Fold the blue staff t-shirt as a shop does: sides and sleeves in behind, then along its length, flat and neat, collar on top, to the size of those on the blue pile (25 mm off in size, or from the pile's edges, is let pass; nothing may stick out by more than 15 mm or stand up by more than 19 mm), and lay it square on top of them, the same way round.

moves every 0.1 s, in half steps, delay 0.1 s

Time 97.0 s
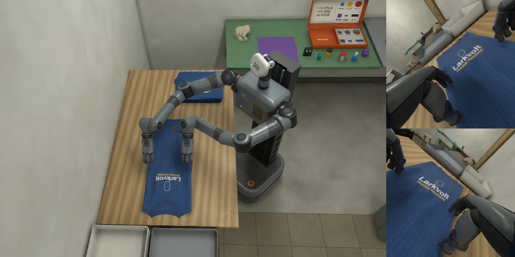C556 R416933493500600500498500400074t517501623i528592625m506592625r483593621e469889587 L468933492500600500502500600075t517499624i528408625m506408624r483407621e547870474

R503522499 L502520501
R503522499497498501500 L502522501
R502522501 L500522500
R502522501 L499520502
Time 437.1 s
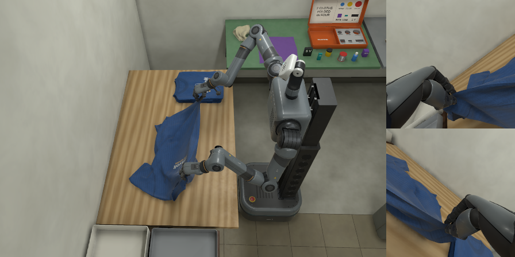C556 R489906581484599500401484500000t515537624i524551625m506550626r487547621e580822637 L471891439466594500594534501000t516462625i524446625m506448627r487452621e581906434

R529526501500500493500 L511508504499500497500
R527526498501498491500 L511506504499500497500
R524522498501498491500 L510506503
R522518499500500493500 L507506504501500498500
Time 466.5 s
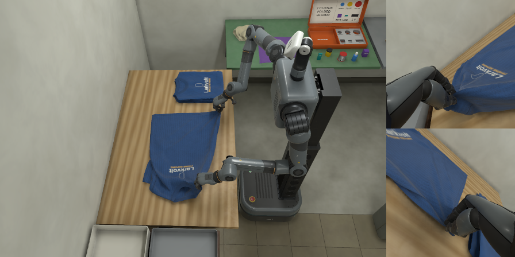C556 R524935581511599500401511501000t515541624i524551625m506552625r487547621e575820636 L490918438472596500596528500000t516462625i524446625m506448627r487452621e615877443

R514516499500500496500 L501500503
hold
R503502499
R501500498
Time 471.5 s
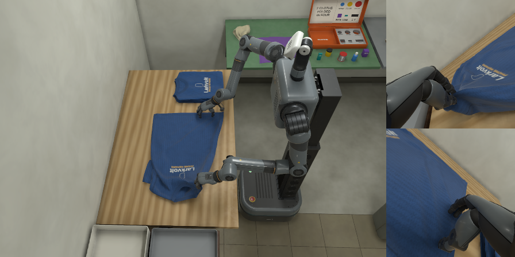C556 R501943578500600500400500501065t517506624i527587625m506588625r484587621e565832627 L490918439472596500596528500000t516462625i524446625m506448627r487452621e615877443

Rt500501500
hold
hold
R500504500
hold
R502504501
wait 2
Rt500505500i499495500m500495500r500496500
R500506500
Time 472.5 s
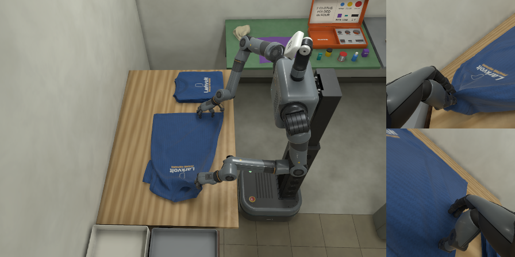C556 R501944578500600500400500501065t517506624i527587625m506587624r484587621e565833627 L491918439472596501596528500000t516462625i524446625m506448627r487452621e615877443

Ri499495500r500495500
Rt500505500i499495500m500495500r500495500
Ri500495500m500495500r500495500
Rt500505500i500495500r500495500
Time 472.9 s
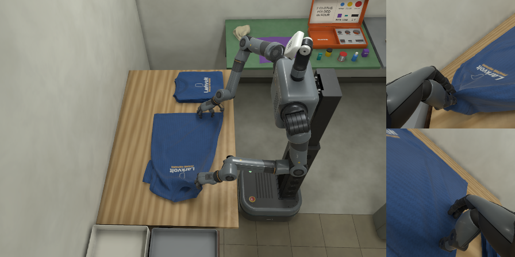C556 R501944577500600500400500501058t516508624i527582625m506583624r484582621e565833627 L491918439472596501596528500000t516462625i524446625m506448627r487452621e615877443

Rt501505500i500495500m500495500r500495500
Rt501505500i500495500r500494500
Rt501505500i500495500m500496500r501494499
Rt500505500i500495500m500496500r501494499
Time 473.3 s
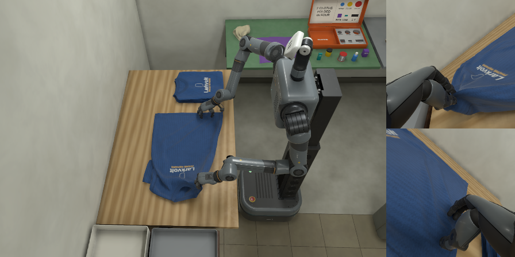C556 R501944577500600500400500500050t516510623i526577625m506577624r485576621e565833627 L491918439472596501596528500000t516462625i524446625m506448627r487452621e615877443

Rt500506500i500495500m500496500r501494500
Ri500495500m500496500
Rt501506500i500495500m500496500r500495500
Rt501506500i499495500m500496501r500495500
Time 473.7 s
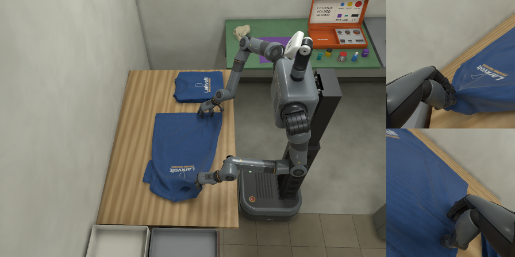C556 R501944577500600500400500500042t516514623i526572625m506573624r486568621e565833627 L491918439472596501596528500000t516462625i524446625m506448627r487452621e615877443

Rt501506500i499494500m500496501r500495500
Rt500506500i499494500m500496500r500495500
Rt500506500i499494500m500495500r500495500
Rt500506500i499493500m500495500r500495500
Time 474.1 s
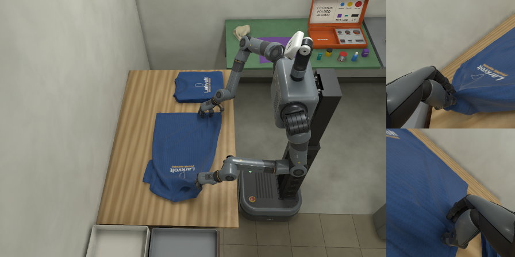C556 R500944577500600500400500500033t517518624i525567625m506568625r486563621e565833627 L491918439472596501596528500000t516462625i524446625m506448627r487452621e615877443

Rt500506500i499493499m500495500r500495500
Rt500506500i499492499m500495500r500495500
Rt500507500i499493499m500495500r500494500
Rt501508500i499494500m500495500r500494500
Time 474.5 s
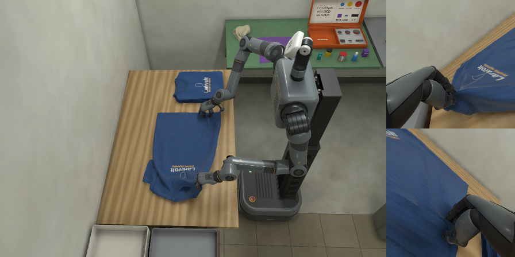C556 R500944577500600500400500500022t516522624i525560625m506562625r487557621e565833627 L491918439472596501596528500000t516462625i524446625m506448627r487452621e615877443

Rt501508500i499495500m500495500r501494500
Rt501508500i499494500m500495500r500495500
Rt500508499i499493499m500495500
Rt500509500i499493499m500495500
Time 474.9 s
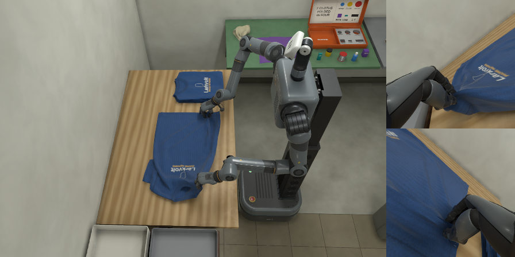C556 R501944577500600500400500501010t517529624i524554625m506556625r487550621e565832627 L491918439472596501596528500000t516462625i524446625m506448627r487452621e615877443

Rt500505499m500494499
Rt501503499m500494500
Rt501511498i500496499m500498499
Rt502522494i499491497m500496498
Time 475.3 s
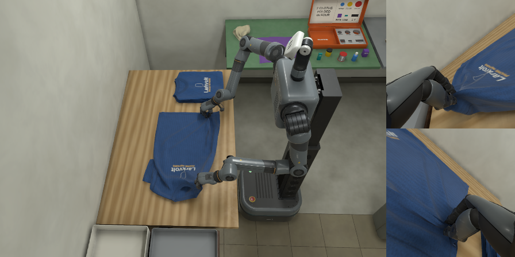C556 R501944577500600500400500501002t516531624i524549624m506551625r487548621e565832627 L491918439472596501596528500000t516462625i524446625m506448627r487452621e615877443

Rt504532489i499486494m500494496
Rt505534485i499482491m500492495
Rm500491495
Rt505533486
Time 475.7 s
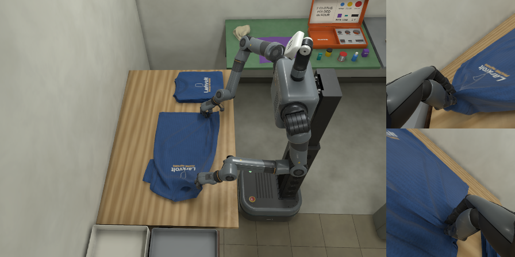C556 R501944577500600500400500501000t516534624i524549625m506551625r487548621e565832627 L491918439472596501596528500000t516462625i524446625m506448627r487452621e615877443

hold
hold
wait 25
R498492503 L496496500
R495478504501500503500 L491492499
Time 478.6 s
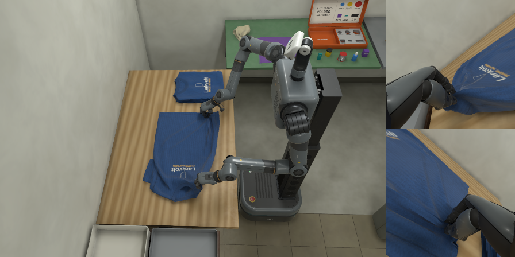C556 R501944577500600500400500501000t516535624i524550625m506551625r487548621e565833627 L491918439472596501596528500000t516462625i524446625m506448627r487452621e615877443

R493466503500500504500 L487488499
R491456504500500504500 L487486499
R486452503501500505500e498466511 L488484497
R484450504500500507500 L485482498499500502500
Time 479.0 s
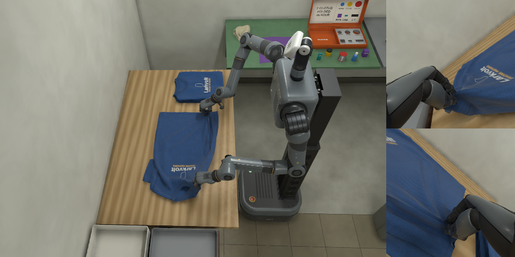C556 R499937578498600500400498501000t516535624i524551625m506551625r487548621e567828630 L488916439472596501596528500000t516462625i524446625m506448627r487452621e613878442

R482450503500500507500 L482482499
R481450505500500507500 L482482499
R476448504500500507500 L483482497
R474448505500500507500 L483482497501500503500
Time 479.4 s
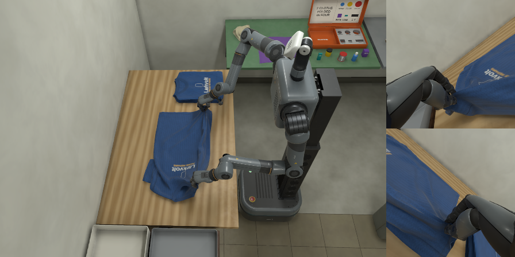C556 R495926579493600500400493501000t516536624i524551625m506551625r487548621e567822632 L484912438471596500596529500000t516462625i524446625m506448627r487452621e610878441

R472452504499500509500 L480480498
R469454505499500509500e496476502 L480480498
R467456504500500507500 L483482497
R467460504500500507500 L485484498499500502500
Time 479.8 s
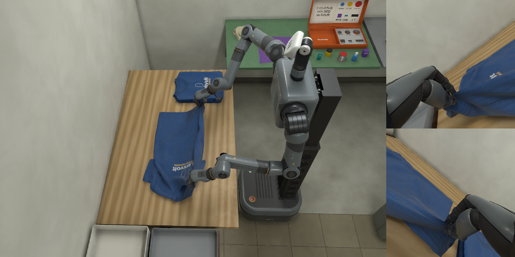C556 R489916580486599500401486501000t516536624i524551625m506551625r487548621e568817633 L480908438470595500595530500000t516462625i524446625m506448627r487452621e606878440

R469464505500500507500 L485486498
R469466505500500507500 L487484499
R473474502500500504500 L489486498
R477480503500500504500 L492490498
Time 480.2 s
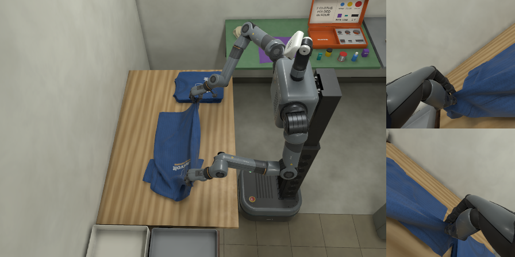C556 R481907581481598500402481501000t516536624i524551625m506551625r487548621e567814633 L477905437469595500595531500000t516462625i524446625m506448627r487452621e602877439

R487488502 L494494499
L497496501501500503500
R501498498
L503500499500500500500
